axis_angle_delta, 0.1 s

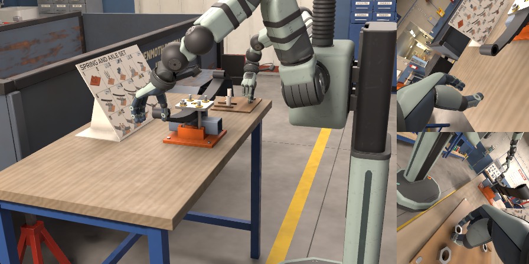R 387 -460 821, 0 4 -100, -1 100 4, 10, tips 13 23 105, 13 55 105, 5 37 62, -8 34 55. L 433 379 999, 0 0 -100, -97 25 0, 40, tips 37 -22 103, 17 -75 105, 6 -75 107, -11 -74 102. Base. Camera -108 1451 1388, 34 -88 -34, -94 -35 -3

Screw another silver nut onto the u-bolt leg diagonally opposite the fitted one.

right position: 0.0 0.0 -0.1; rotation: 1.00 -0.02 -0.02 0.1; gripper: 0.4; thumb: 0.0 0.5 0.0; index: 0.0 -0.5 0.0; middle: 0.0 0.0 0.0; ring: 0.0 -0.1 -0.1
left position: 0.0 0.0 0.0; gripper: 4.0; thumb: 0.0 0.0 0.0; index: 0.0 0.1 0.0; middle: 0.0 0.1 0.0; ring: 0.0 -0.1 0.0
base: 0.0 0.0 0.0
